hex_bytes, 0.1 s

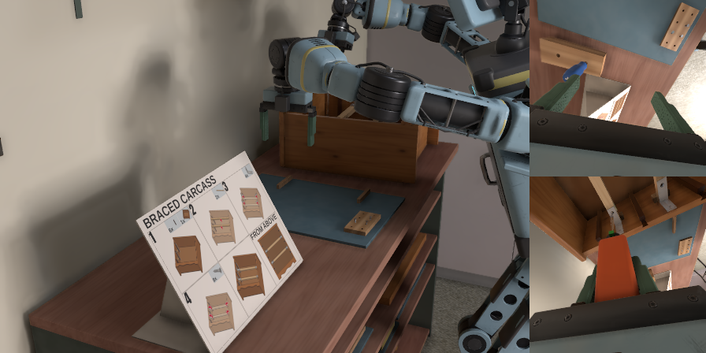R 193 421 2010, -24 92 -31, 79 0 -62, 42. L 45 478 1486, -1 100 -1, 92 1 -40, 110. Base. Camera 750, -1 36 93, 100 2 0

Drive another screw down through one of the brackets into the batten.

8087FD800800800800B5B800800800800800800006800800800
